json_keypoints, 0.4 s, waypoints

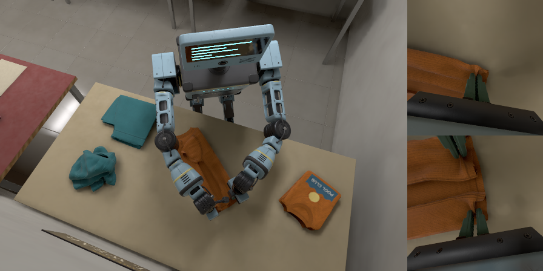R 670 -114 18, -5 14 -99, 94 35 0, 8. L 626 4 17, 5 -13 -99, 94 35 0, 2. Base. Camera 891 -145 1239, -45 3 -89, 13 99 -3
{"right": {"points": [676.0, -130.1, 136.4, 656.7, -118.6, 17.7, 683.1, -108.8, 17.7]}, "left": {"points": [620.0, 20.1, 135.9, 636.1, 8.2, 17.1, 615.0, 0.3, 17.1]}, "base": [0.0, 0.0, 0.000]}

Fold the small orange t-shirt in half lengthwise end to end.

{"right": {"points": [676.5, -130.1, 131.4, 656.6, -118.7, 12.8, 683.4, -108.8, 12.6]}, "left": {"points": [620.5, 20.1, 131.9, 636.7, 8.3, 13.0, 614.6, 0.1, 13.1]}, "base": [-0.1, 0.2, 0.000]}
